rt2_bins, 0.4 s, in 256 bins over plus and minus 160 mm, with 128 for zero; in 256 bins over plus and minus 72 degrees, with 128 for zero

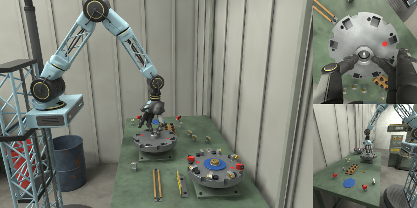R 624 -2 1002, -4 -3 -100, -64 77 0, 37, tips 0 -30 176, 30 103 174, 0 30 178, -30 103 174. Base. Camera 631 -1371 1595, 0 95 -31, 100 -1 -3

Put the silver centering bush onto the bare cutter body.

0 128 128 120 128 129 128 217 128 128 128 128 128 128 128 128 128 128 128 128 128 128 128
